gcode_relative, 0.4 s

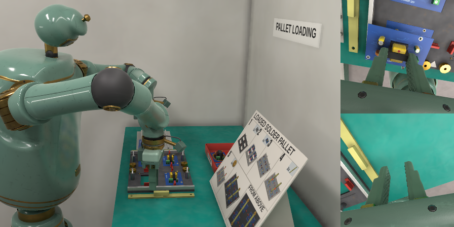R 425 -137 83, 0 -1 -100, -10 -100 1, 24. L 365 230 101, 0 0 -100, 8 -100 0, 29. Base. Camera 504 -1187 611, -3 96 -28, 100 3 1

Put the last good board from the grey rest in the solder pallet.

T2 G91 G1 X10.8 Y-107.9 Z0.9 A0.0 B0.1 C0.4 S22.3
